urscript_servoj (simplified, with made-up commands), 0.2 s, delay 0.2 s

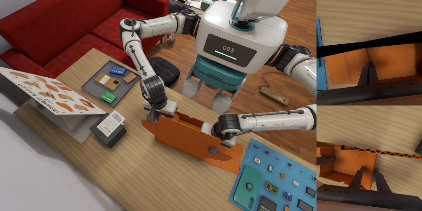R joints 102 31 -97 87 108 -81 47, 499 -96 74, -2 19 -98, 14 -97 -19, 39. L joints 113 26 -120 97 110 -69 70, 467 120 15, 0 0 -100, 14 -99 0, 3. Torso joints 205. Base. Camera 741 20 735, -40 -25 -88, -53 85 0
right: servoj([1.7803, 0.5386, -1.6940, 1.5245, 1.8780, -1.4155, 0.8236])
right: rq_move(177)
left: servoj([1.9703, 0.4508, -2.0944, 1.6853, 1.9121, -1.2122, 1.2191])
left: rq_move(250)
set_torso([0.205])
set_base([0.000, 0.000, 0.0000])

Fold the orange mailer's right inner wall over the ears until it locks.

right: servoj([1.7795, 0.4201, -1.7920, 1.4957, 1.7736, -1.4513, 0.9041])
right: rq_move(211)
left: servoj([1.9462, 0.4465, -2.1103, 1.6835, 1.8913, -1.1855, 1.2222])
left: rq_move(255)
set_base([0.000, 0.000, -0.0002])
